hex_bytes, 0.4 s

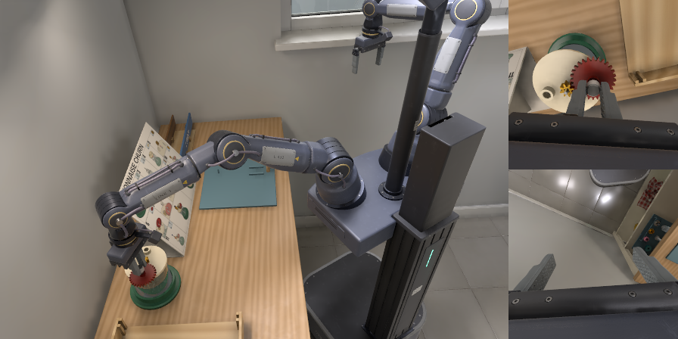R 394 663 1362, 0 100 0, -87 0 -50, 110. L -369 834 594, 0 100 0, -32 0 -95, 19. Base. Camera 1001, -4 65 76, 100 7 0

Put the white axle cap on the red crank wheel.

8008008008008008000007FD7FE86E800800800EB2800800800
